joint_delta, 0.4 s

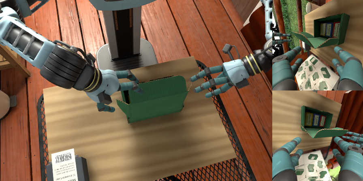R joints 111 38 -95 75 -54 83 120, 546 -114 1013, 2 48 -88, -16 87 47, 84, tips 18 -50 131, 19 50 131, -19 49 131, -19 -50 131. L joints 104 47 -103 74 -31 70 107, 559 135 963, -1 -79 -61, -1 61 -79, 83, tips 19 50 131, 19 -49 131, -19 -50 131, -19 49 131. Torso joints 564. Base. Camera 773 -133 1560, -39 10 -92, 24 97 0

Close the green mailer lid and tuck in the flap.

R313629565522655375389501i500500500m500500500r500500500 L479521509518513482473501t500500500i500500500m500500500r500500500 B500500500
